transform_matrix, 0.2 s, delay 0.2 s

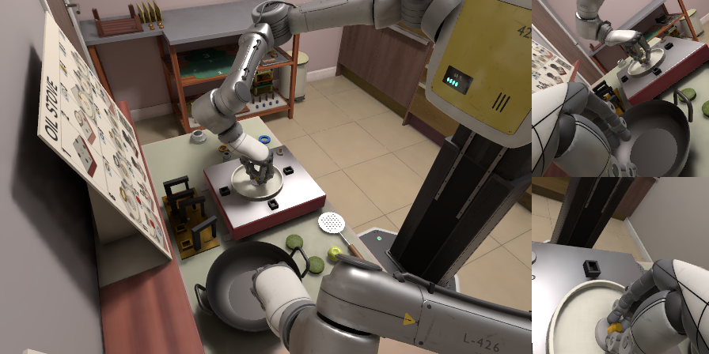R 535 -230 86, 0 -1 -100, -72 70 -1, 7, tips 16 38 134, 25 62 135, 7 60 135, -11 44 65. L 666 141 158, 0 -20 -98, 1 98 -20, 26, tips 15 -30 134, 25 -71 135, 7 -72 135, -11 -43 71. Base. Camera 799 350 699, -32 -64 -69, -90 44 1
right matrix: -0.696 -0.718 0.000 0.535 -0.718 0.696 -0.011 -0.230 0.008 -0.008 -1.000 0.086; gripper: 0.007; thumb: 0.016 0.038 0.134; index: 0.025 0.062 0.135; middle: 0.007 0.060 0.135; ring: -0.011 0.044 0.065
left matrix: -1.000 0.005 -0.005 0.666 0.006 0.979 -0.204 0.141 0.003 -0.205 -0.979 0.158; gripper: 0.026; thumb: 0.015 -0.030 0.134; index: 0.025 -0.071 0.135; middle: 0.007 -0.072 0.135; ring: -0.011 -0.043 0.071
base: 0.000 0.000 0.000

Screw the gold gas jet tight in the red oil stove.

right matrix: -0.999 0.035 0.003 0.534 0.035 0.999 -0.008 -0.231 -0.004 -0.008 -1.000 0.086; gripper: 0.000; thumb: 0.017 0.051 0.129; index: 0.024 0.055 0.133; middle: 0.006 0.054 0.133; ring: -0.011 0.045 0.062
left matrix: -1.000 0.005 -0.004 0.666 0.006 0.979 -0.203 0.141 0.003 -0.203 -0.979 0.158; thumb: 0.015 -0.029 0.133
